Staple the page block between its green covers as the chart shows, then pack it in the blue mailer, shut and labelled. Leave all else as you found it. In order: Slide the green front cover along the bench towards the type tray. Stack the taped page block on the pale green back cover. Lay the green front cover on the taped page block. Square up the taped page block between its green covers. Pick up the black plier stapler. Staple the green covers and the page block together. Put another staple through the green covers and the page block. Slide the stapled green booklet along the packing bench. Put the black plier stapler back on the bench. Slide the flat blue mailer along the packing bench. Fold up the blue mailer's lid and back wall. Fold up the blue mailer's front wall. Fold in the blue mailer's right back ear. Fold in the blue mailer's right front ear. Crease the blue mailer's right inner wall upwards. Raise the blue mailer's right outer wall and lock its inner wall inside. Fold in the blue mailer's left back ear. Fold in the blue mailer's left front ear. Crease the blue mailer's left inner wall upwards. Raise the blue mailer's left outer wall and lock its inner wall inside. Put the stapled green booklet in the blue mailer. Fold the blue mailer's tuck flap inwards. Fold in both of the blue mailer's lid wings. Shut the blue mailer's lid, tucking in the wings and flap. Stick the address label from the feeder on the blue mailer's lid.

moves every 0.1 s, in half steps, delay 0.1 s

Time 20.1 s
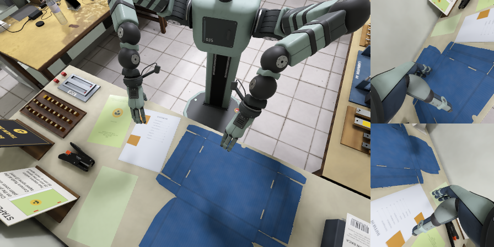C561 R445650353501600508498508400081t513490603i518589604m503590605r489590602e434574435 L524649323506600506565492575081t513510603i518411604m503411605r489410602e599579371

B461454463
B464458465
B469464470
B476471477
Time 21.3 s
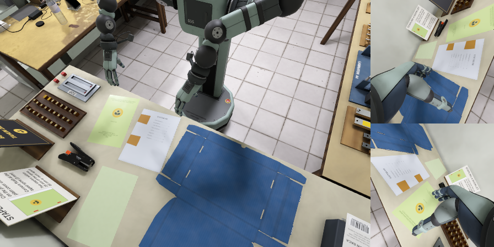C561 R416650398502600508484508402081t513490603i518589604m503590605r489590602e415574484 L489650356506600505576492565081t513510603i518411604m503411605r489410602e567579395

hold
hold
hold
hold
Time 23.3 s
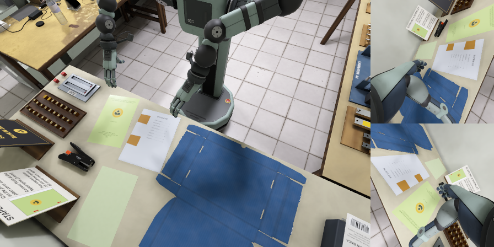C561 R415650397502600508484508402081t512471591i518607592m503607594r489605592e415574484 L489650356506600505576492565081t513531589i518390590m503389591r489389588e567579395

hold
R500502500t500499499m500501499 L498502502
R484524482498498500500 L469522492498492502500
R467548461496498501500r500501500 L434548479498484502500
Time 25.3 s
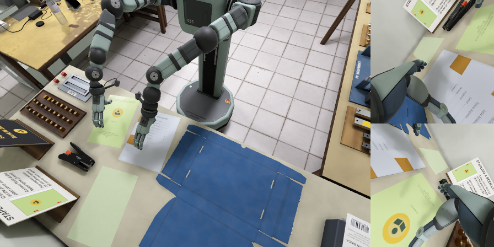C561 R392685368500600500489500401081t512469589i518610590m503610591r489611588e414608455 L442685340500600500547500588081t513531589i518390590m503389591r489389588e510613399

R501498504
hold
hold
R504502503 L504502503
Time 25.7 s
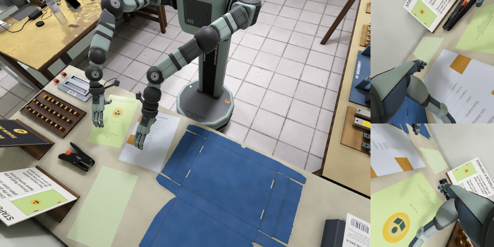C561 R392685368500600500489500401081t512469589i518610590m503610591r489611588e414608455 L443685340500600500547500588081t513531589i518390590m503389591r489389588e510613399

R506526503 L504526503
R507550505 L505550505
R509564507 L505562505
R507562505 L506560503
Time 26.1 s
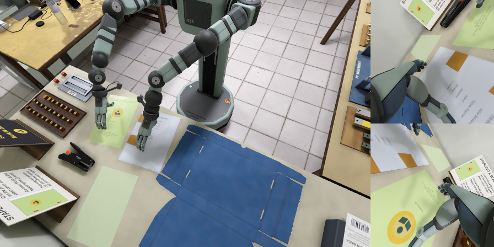C561 R392692368500600500489500401081t512469589i518610590m503610591r489611588e414612455 L443692341500600500547500588081t513531589i518390590m503389591r489389588e510616399

R505550505 L504548503
R505536505 L505536505
R503518505 L505518505
R504504503502500500500
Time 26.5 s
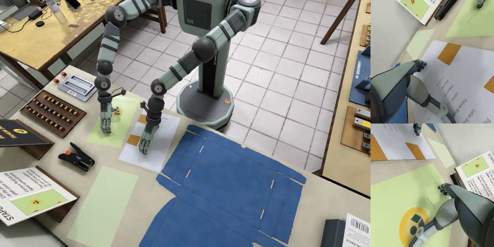C561 R393702368500600499489499401081t512469589i518610590m503611590r489611588e414619453 L443702341500600500547500588081t513531589i518390590m503389591r489389588e508624400

hold
R503504505502500500500
Rm500499502
hold
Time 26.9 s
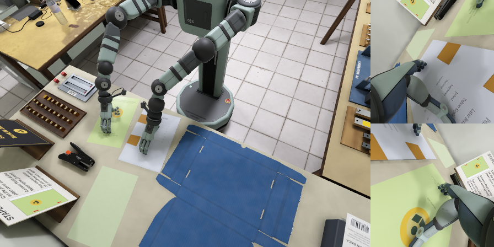C561 R393702368500600499489499401081t512468589i518610590m503612590r489611588e415620453 L443702341500600500547500588081t513531589i518390590m503389591r489389588e508625400

Rm501499502
Rm501498502
hold
Rt501501500 L504498503
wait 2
Rm500497502
L504500501
R503506505 L504504501
L504506503
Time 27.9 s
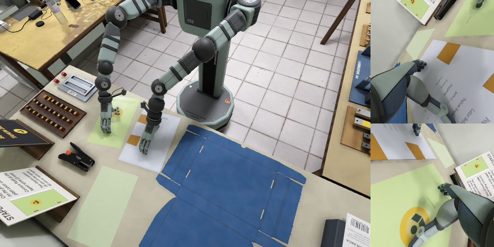C561 R393702368500600499489499401081t513469588i518610590m504612590r489611588e414620453 L443702341500600500547500588081t513531589i518390590m503389591r489389588e508625400

R503506505t499500501m500497502 L503506505
hold
Rm500496502
hold
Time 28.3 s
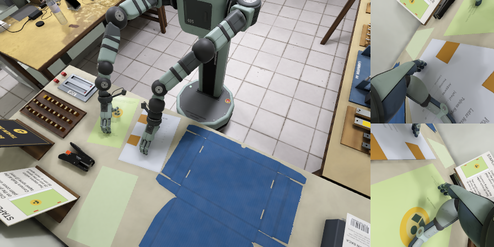C561 R393702368500600499489499401081t513469589i518610590m503611590r489611588e415620453 L443703341500600500547500588081t513531589i518390590m503389590r489389588e508626400

hold
Rm500496503 L504502501m500501501
hold
L504504503
R501508504
hold
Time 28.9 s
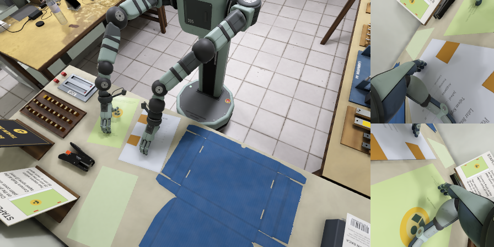C561 R393702368500600499489499401081t513469589i518610590m503611590r489611588e415620453 L443703341500600499547501588081t513531589i518390590m503389590r489389588e508626400

L504506503
hold
R503508505 Lm501501501
Rm500495503 Lt500500501
R504508515502504498500t499501500 L507504509500502498500
R506506531502512498500 L515504520500506498500
R506506543504518501500 L522506531502512500500
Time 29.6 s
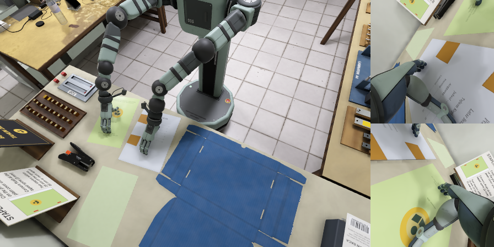C561 R393702369500600499486499401081t512469589i518610590m503611590r489611588e413617455 L444703342500600499548501588081t513532589i518390590m504389590r489389588e510624399

R507504548504520501500 L523504538502514500500m500501502
R507504549502522498500 L523504538500514500500
R505504547502522498500 L521504535500512500500
R505504547504520501500 L521504535500512500500t500499500m499502501
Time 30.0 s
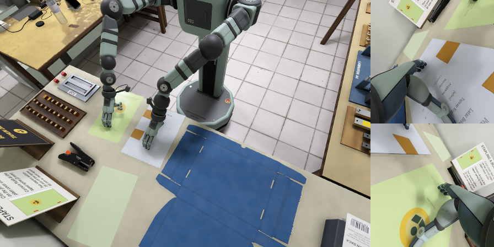C561 R394702377500600499473499404081t512469588i518610590m504611591r489611588e410612459 L447703348500600499555501583081t513531589i518390590m504388591r489389588e515617394

R506504545504520501500m500495503 L522504533500514500500
R505504537502516498500t500500501 L518504527502512498500
R505504521502508498500 Lt500499500m500503501
Rt501500501
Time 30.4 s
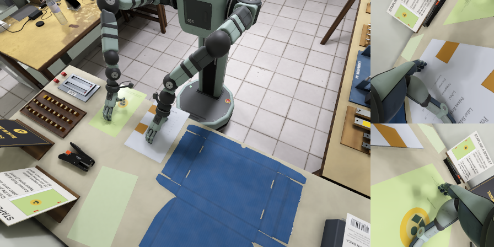C561 R395702385500600499461499408081t512469588i518610590m504611591r489611588e407608463 L451703354500600500562500578081t513531589i518390590m503388591r489389588e520613392

Rm499495503 L504504503500500500500
hold
Lm501504502
R501504506 L502502502
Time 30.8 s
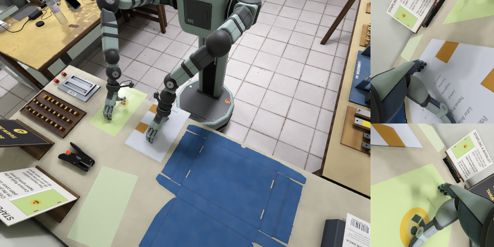C561 R395702386500600499460499408081t513469589i518610590m504611591r489611588e407608463 L452703355500600499562501578081t513531588i518390590m503388590r489389588e521612392

R501484506 L502482502
R501456504 L504454503t500500501
R527438508494494501500m500499500 L523434491500506500500m500501501
R564440519485484504500t500500499m500503498 L554432477500514500500t500501500m500498499
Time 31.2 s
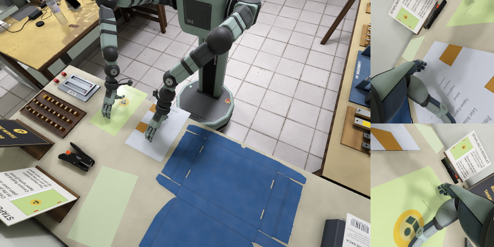C561 R395697386500600499460499408081t513469589i518610590m503606594r489611588e407605464 L452697354500600500563500578081t513531589i518390590m504392592r489389588e522609392

R585446524479480505500m500504497 L573436468500518500500
R592448523477478505500 L576438464502518500500m500498499
R589450525477478503500e486480538 L574440464502518500500
R585452524477478503500e487486537 L572440466500520500500
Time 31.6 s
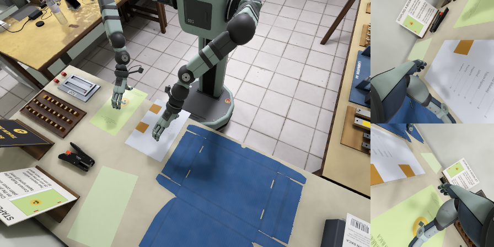C561 R413685391497599483475483405081t513469589i518610590m503610591r489611588e405595473 L467684347500600500572500569081t513531589i518390590m504390591r489389588e537597389

R585452524477476503500e492488529 L572440466500520500500
R587452524477476505500e495490523 L573438466500520500500
R587450524477478505500e493496519 L575438466500518500500
R586452522479478503500 L573442466500518500500
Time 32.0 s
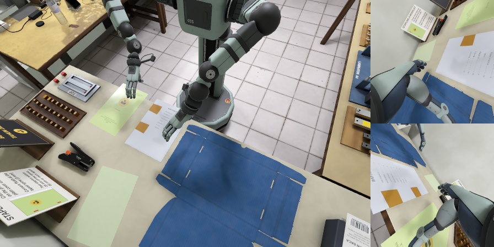C561 R431675395498594466492466406081t513469588i518610590m503610590r489611588e403592480 L482671340500600500582500558081t513531589i518390590m504390591r489389588e553590388

R560466517486484502500 L552458475500514500500
R525486510 L521482491
R504498503498498500500
hold
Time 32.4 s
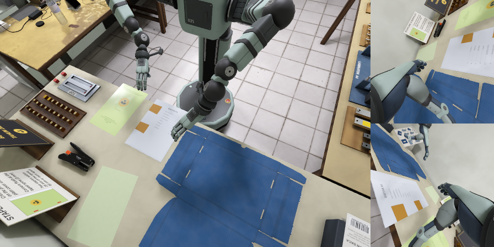C561 R442669398500591458501458409081t513469588i518610590m503610590r489611588e403591482 L491664335500600500586500551081t513531589i518390590m504390591r489389588e562587390

hold
hold
hold
R502498502
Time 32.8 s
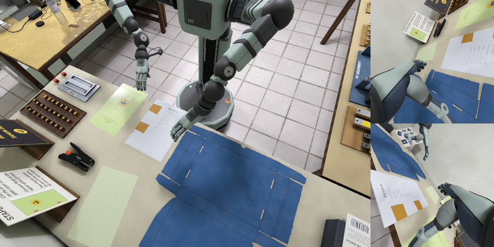C561 R442669398500591458501458409081t513469588i518610590m503610590r489611588e402592482 L490664335500600500586500551081t513531589i518390590m504390591r489389588e562587390

R504498503 L498498502
hold
hold
hold
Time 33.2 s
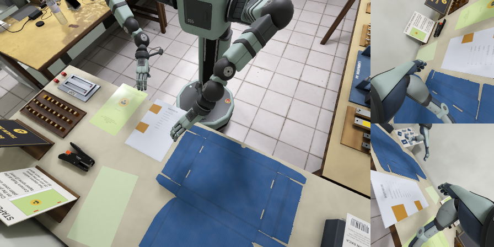C561 R442669398500591458501458409081t513469588i518610590m503610590r489611588e402592482 L490664335500600500586500551081t513531589i518390590m504390591r489389588e561587390

Rt500501502i500499502m500500501
Rt501505506i500493507m500496504r500498502
Rt501511510i500489510m500493508r500493506
Rt500517511i500483511m500484511r500487510
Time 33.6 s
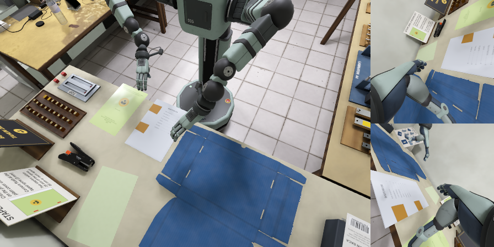C561 R442669398500591458501458409081t513472592i518607594m503608593r489610589e403592482 L490664335500600500586500551081t513531589i518390590m504390591r489389588e561587390

Rt501515508i500488507m500483510r500485510
Rt501510505i500490505m500487507
Rr500491505
hold
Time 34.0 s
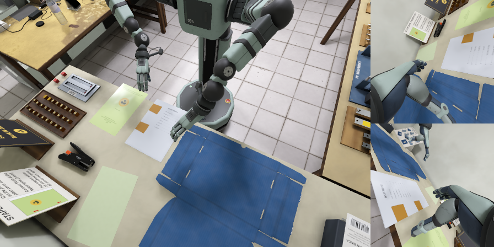C561 R442669398500591458501458409081t515489603i518591604m503590605r489594600e403592482 L490664335500600500586500551081t513531589i518390590m504390591r489389588e561587390

Rt498503501i500498501m500499500r500495502
R514510500488500496500t498506501i500496501m500496500r500494500
R533526499475500492500t499509501i500492501m500492500r500491500
R538536499469500490500t499510501i500490501m500490500r500490500e466638485
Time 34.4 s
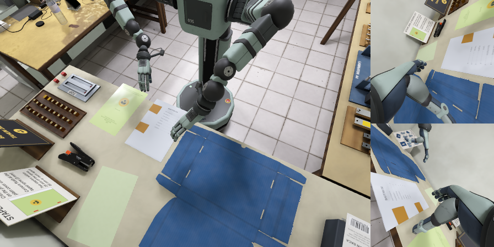C561 R445670397502588453501453412081t513493604i518587605m503587605r489587602e401594482 L490664335500600500586500551081t513531589i518390590m504390591r489389588e561587390

R534536501467500489500t500510500i500490500m500489500r500490500e474658486
R530536500465502489500t500511500i500490500m500489500r500490500e497660475
R535538499463502489500t500511500i500490500m500489500r500489500e521650467
R541540498463500489500t500511500i500490500m500489500r500489500e536644473
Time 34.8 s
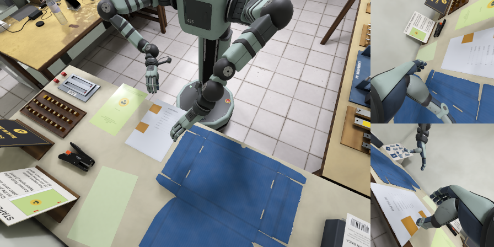C561 R452677396508574433495433426055t513506605i517573605m503574605r490574602e397624478 L490664335500600500586500551081t513531589i518390590m504390591r489389588e561587390

R541538498461502488500t500511500i500489500m500489500r500489500e542638492
R541538498461502488500t500502500i500495500m500495500r500495500e550634505
R541538498461502488500t500507498i500495499m500498499r500495500e557622514
R541536496461502488500t500499500i500498500m500499500r500499500e564610517
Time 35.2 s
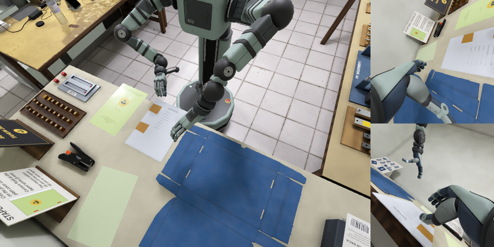C561 R461686394513549414487415449034t513516604i517562605m503563605r490562602e409660476 L490664335500600500586500551081t513531589i518390590m504390591r489389588e561587390

R541536496463500489500t500503500i500496500m500496500r500497500e574600519
R531536498471500492500t500505500i500497500m500498500e564578521
R516534498t501519496i500490498m500495499e544550520
R504530499t500501500i500499500m500498500e525530520
